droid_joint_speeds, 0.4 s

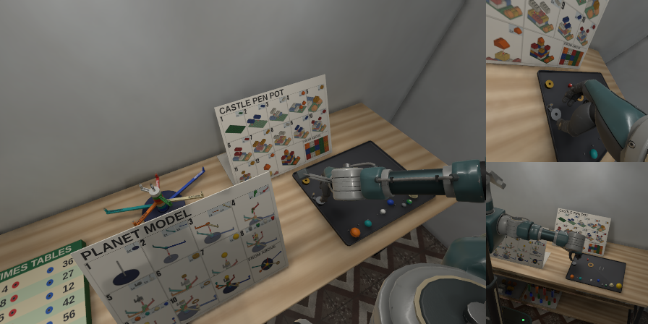R joints 70 88 -114 115 21 -54 106, 387 -437 65, -1 0 -100, 75 -66 -1, 35, tips 15 22 124, 24 72 125, 6 71 126, -10 40 66, -21 39 60. Torso joints 745. Base. Head -24 50. Camera 122 -37 702, 59 -26 -77, -41 -91 0

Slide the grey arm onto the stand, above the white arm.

[-0.03, -0.03, -0.01, -0.04, -0.04, 0.03, 0.05, 0.64, 0.000, 0.000, 0.000, 0.000, 0.000, 0.000, 0.000, 0.000, 0.000, 0.000, 0.000, 0.000, 0.000, 0.000, 0.000, 0.000, 0.000, 0.000, 0.000, 0.00, 0.00]
